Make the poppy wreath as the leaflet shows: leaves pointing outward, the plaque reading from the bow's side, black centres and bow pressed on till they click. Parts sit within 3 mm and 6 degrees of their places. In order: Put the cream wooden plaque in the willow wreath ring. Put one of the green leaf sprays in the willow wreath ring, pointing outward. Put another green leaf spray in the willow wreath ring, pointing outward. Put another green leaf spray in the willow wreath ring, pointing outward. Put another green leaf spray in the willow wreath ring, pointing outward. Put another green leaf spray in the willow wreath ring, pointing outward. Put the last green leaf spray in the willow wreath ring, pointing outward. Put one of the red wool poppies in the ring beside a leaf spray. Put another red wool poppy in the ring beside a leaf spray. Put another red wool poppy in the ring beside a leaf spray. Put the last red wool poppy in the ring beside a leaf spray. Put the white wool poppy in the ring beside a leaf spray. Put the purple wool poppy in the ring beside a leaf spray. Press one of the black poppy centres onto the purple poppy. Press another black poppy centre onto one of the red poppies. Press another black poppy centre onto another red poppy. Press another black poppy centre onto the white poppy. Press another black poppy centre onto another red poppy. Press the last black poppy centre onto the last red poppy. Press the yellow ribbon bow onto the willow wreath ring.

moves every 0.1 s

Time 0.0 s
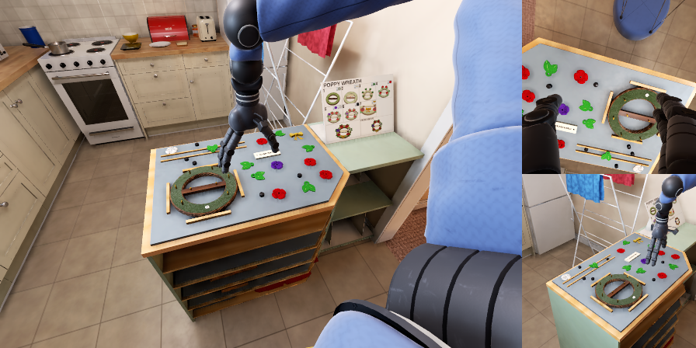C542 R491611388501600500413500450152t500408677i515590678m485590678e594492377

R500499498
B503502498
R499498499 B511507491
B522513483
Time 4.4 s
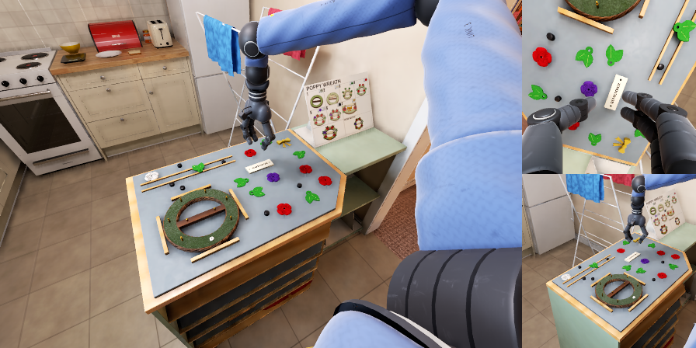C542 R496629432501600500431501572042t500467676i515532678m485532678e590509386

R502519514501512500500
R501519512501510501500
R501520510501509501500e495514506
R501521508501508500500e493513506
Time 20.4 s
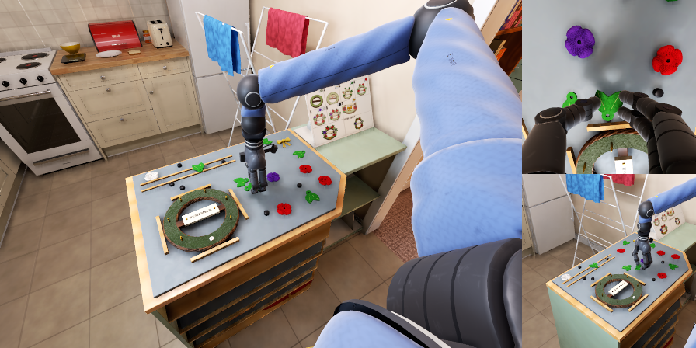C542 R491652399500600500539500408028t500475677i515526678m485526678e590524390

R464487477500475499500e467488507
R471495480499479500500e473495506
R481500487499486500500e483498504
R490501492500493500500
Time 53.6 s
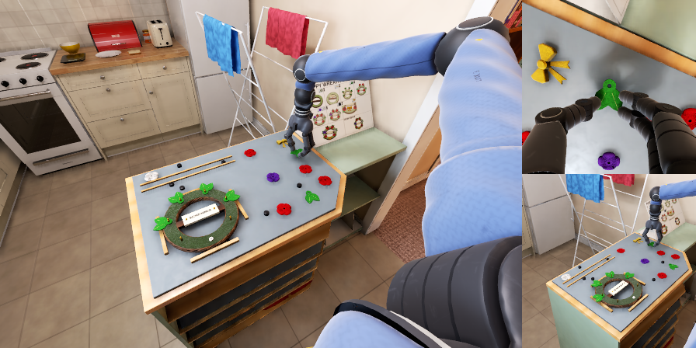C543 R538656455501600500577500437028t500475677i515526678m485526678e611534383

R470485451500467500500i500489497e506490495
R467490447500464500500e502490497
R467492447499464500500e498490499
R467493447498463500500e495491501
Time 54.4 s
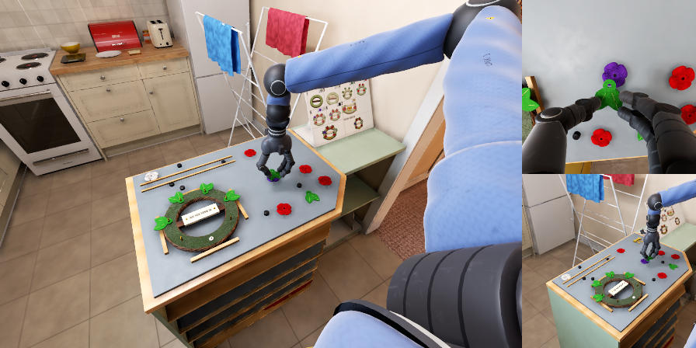C542 R511650409501600501591499541028t500475677i515526678m485526678e609524383

R466497446499463500500e479492508
R466498446499464500500e476493509
R467498446498465500500e472493510
R467499446498465500500e468494511
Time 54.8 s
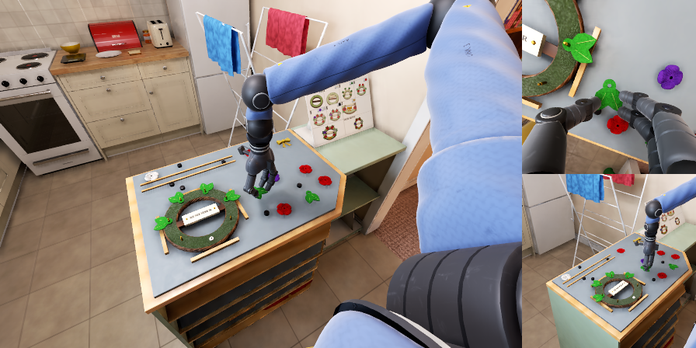C542 R497649386501600501556499583028t500475677i515526678m485526678e597520387

R467500447499466500500e465494511
R472500454499472500500e467495509
R478500464499478501500e474498506
R485500476499486501500
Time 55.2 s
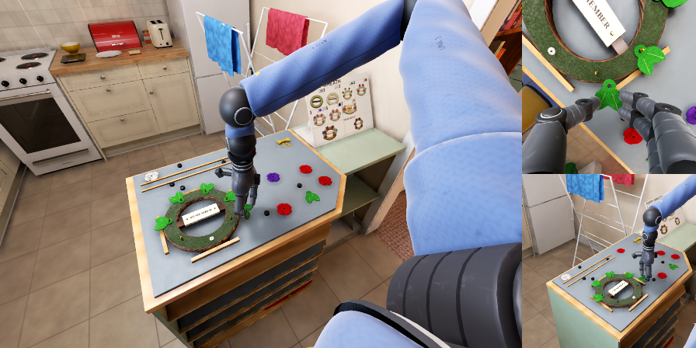C542 R487650368501600501519499598028t500475677i515526678m485526678e581516391

R492501485499493500500
R496500493
hold
hold
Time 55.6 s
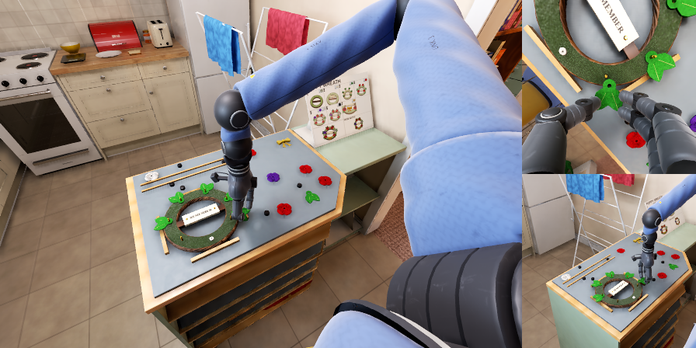C542 R485650366501600500516500599028t500475677i515526678m485526678e578516391

hold
R499499498
R496500498
R494500497
R494500497
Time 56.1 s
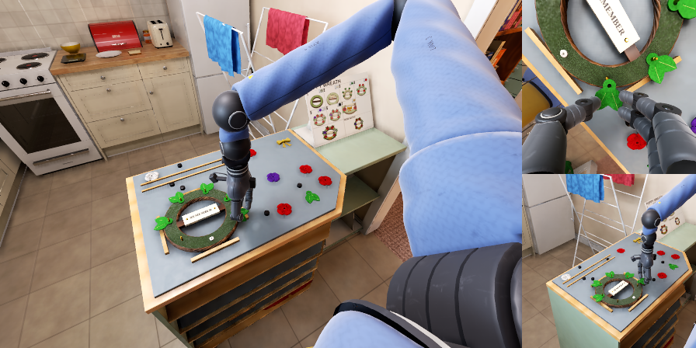C542 R484651365501600500516500599028t500475677i515526678m485526678e576517392

R495500497499500500500
R495500497
R495501498
R496501498
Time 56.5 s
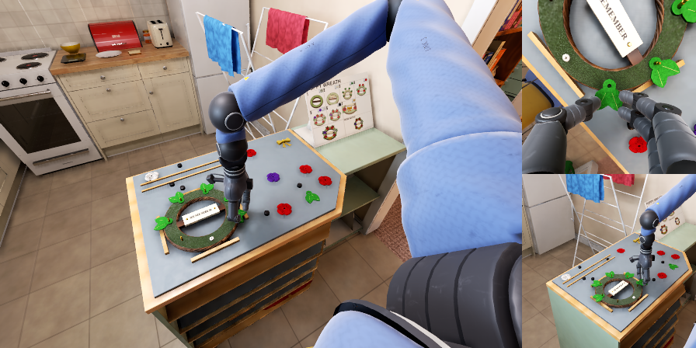C542 R482652364501600499516501599028t500475677i515526678m485526678e574517392

R498502498
R500503499
R500504499
R500505498
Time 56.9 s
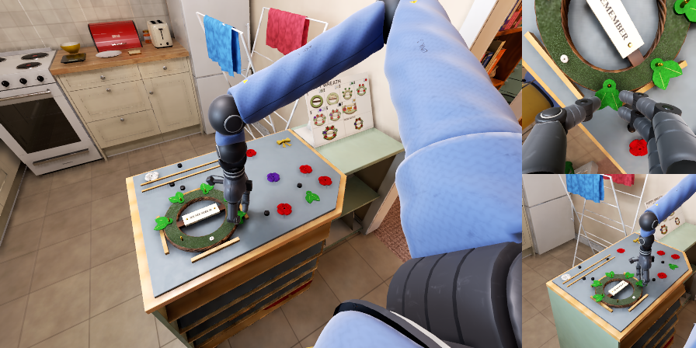C542 R482653365501600499516501599028t500475677i515526678m485526678e573519393

R499505498
R499504499
R500504499
R500504499
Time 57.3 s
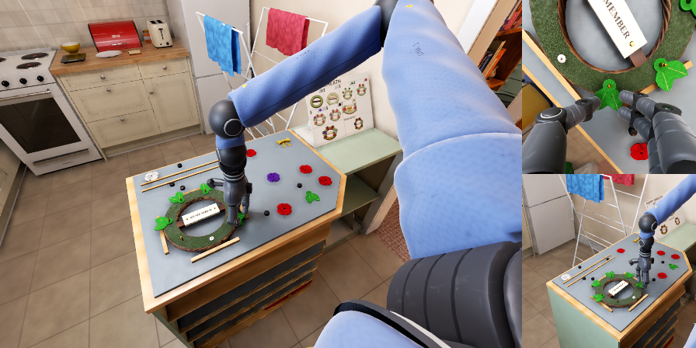C542 R482656364501600499516501599028t500475677i515526678m485526678e572520393

R500504499
R499503499
hold
hold
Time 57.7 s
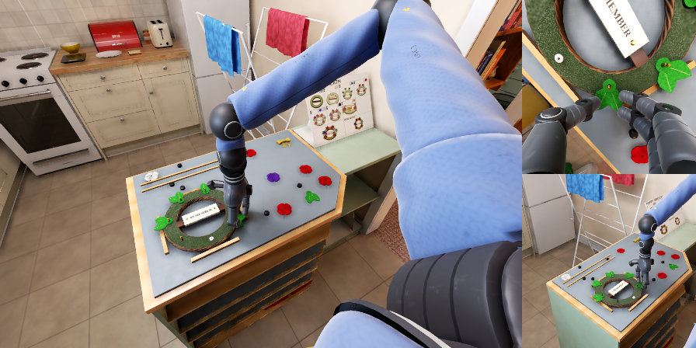C542 R481658364501600499516501599028t500475677i515526678m485526678e572522394

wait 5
R500499498
R500498498t500510496i500492497m500491497
Rt500499499i500500499m500500499
R500497499t500489500i500509500m500509500
R500496499t500486500i500512500m500512500
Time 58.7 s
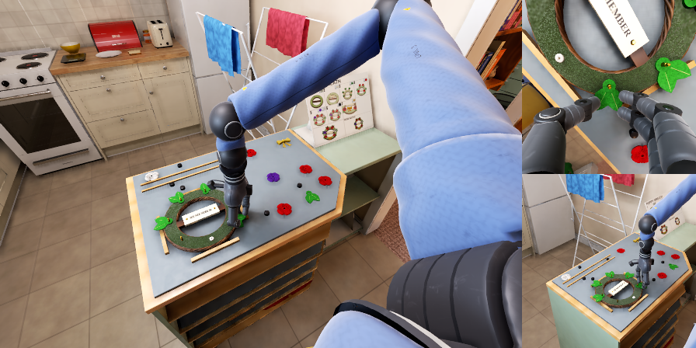C542 R482657364501600499516501599031t500473676i515527678m485527678e572521394

R501494499500501500500t500487500i500512500m500512500
R505491501500503500500t500493500m500506500
R517492507501508500500t500498500
R532495513501515499500i500501500
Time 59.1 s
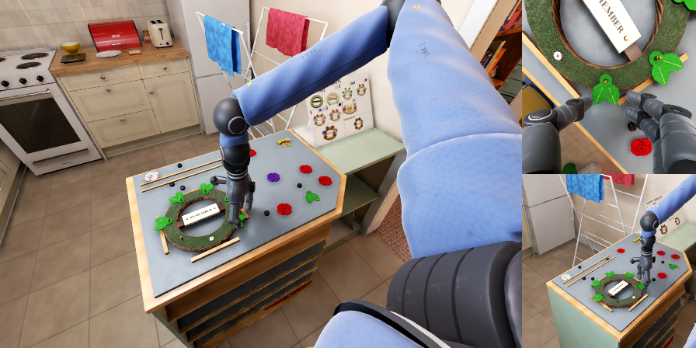C542 R484655365501600499520501598054t500461676i515538678m485538678e578520392

R546497518500521499500e556506486
R553498521500524500500e566508480
R555498523501526500500e567514477
R556499523501526499500e566515474
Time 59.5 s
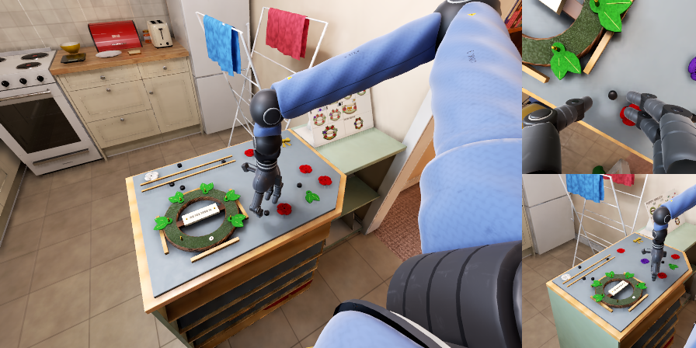C542 R504654374500600499550501586055t500461676i515538678m485538678e605524385

R555499524501526499500e563516471
R555500523500526499500e559519469
R555501523500525499500e553520468
R554503523501524499500e550522467
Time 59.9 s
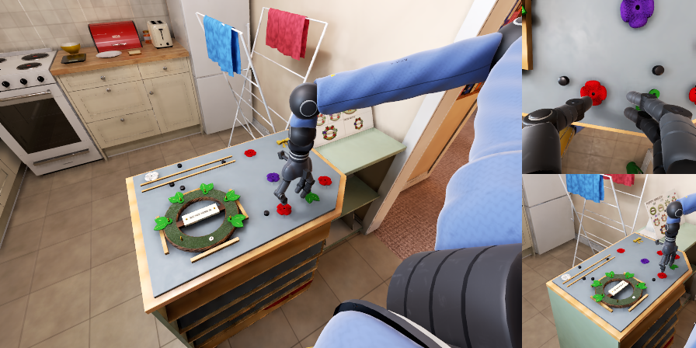C542 R531655387500600499583501556055t500461676i515538678m485538678e631532371

R547504519501520499500e540519471
R537503515501516499500e527514478
R523503510501510499500
R512503505501504499500
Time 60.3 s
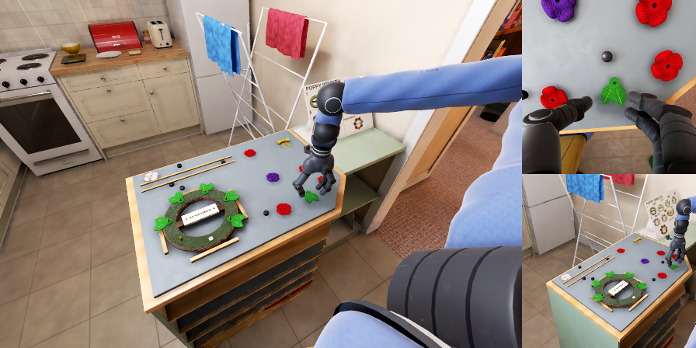C542 R547657394499600499594501535055t500461676i515538678m485538678e645539361

R505501501
R501499500500501499500
hold
R500499499
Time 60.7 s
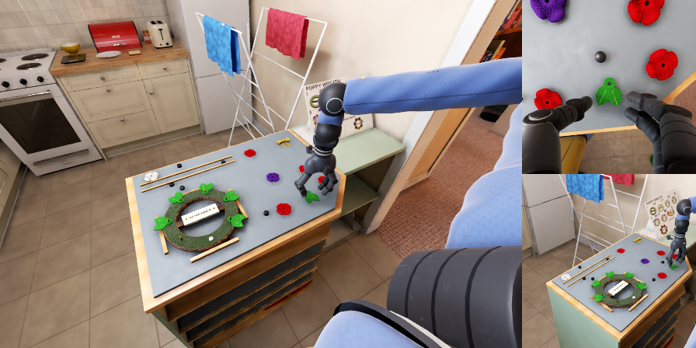C542 R549658395500600499595500532055t500461676i515538678m485538678e645539360

hold
hold
R499504499501499500500t500505500i500495500m500495500
R499510499501498500500
